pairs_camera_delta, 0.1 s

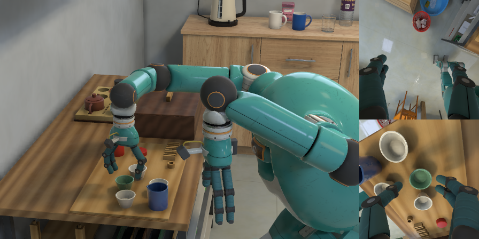R -158 150 1688, -1 92 39, -88 -19 43, 69, tips 0 -43 146, 12 42 146, -12 42 146. L 75 165 1220, 0 92 40, -21 -39 90, 126, tips 0 75 145, 12 -74 147, -12 -74 147. Base. Camera 876, 0 -92 -39

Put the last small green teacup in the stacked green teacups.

R: position x=+0 y=+4 z=+2 grip=-2 thumb thumb_x=+0 thumb_y=+2 thumb_z=+0 index index_x=+0 index_y=-2 index_z=+0 middle middle_x=+0 middle_y=-2 middle_z=+0 | L: position x=+0 y=+0 z=+0
